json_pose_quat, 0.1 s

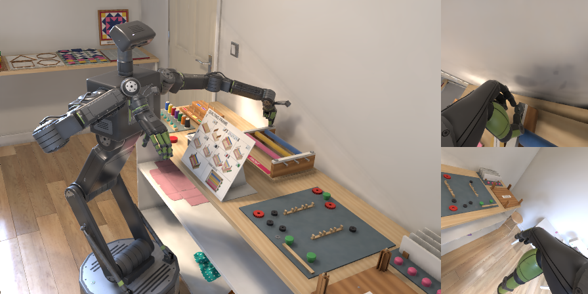R 401 -268 1172, 0 0 -100, 100 -8 0, 96, tips 15 -12 123, 21 106 124, 4 106 125, -13 107 122, -28 104 102. L 383 748 911, 0 0 -100, 25 -97 0, 9, tips 18 -26 107, 19 -56 108, 7 -44 66, -10 -42 58, -22 -41 53. Base. Camera 1258 -1332 1857, -44 78 -44, 85 52 6
{"right": {"position": [0.401, -0.268, 1.172], "rotation": [0.002, 0.735, 0.678, -0.001], "gripper": 0.096, "thumb": [0.015, -0.012, 0.123], "index": [0.021, 0.106, 0.124], "middle": [0.004, 0.106, 0.125], "ring": [-0.013, 0.107, 0.122], "little": [-0.028, 0.104, 0.102]}, "left": {"position": [0.383, 0.748, 0.911], "rotation": [0.001, 0.992, 0.127, -0.001], "gripper": 0.009, "thumb": [0.018, -0.026, 0.107], "index": [0.019, -0.056, 0.108], "middle": [0.007, -0.044, 0.066], "ring": [-0.010, -0.042, 0.058], "little": [-0.022, -0.041, 0.053]}, "base": [0.000, 0.000, 0.000]}

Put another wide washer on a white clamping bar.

{"right": {"rotation": [0.001, 0.735, 0.678, -0.001]}, "left": {"position": [0.383, 0.748, 0.907], "gripper": 0.000, "thumb": [0.018, -0.028, 0.105], "index": [0.020, -0.052, 0.106], "ring": [-0.010, -0.042, 0.059], "little": [-0.021, -0.041, 0.053]}}
